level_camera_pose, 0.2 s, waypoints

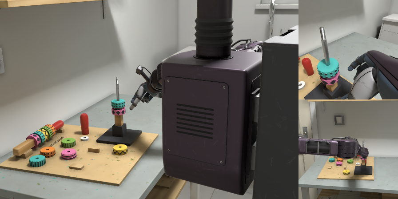R -67 391 1249, -63 78 1, 1 -1 100, 42, tips 12 2 105, 13 76 105, 5 37 62, -8 34 54, -18 33 48. Base. Camera 541, -1 29 96, 100 2 0
R483598562437578501501499600042t500500500i500500500m500500500r500500500l500500500 B500500500

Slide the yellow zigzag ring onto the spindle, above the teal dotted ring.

R483605555441580491484499599041r500500501l501500502
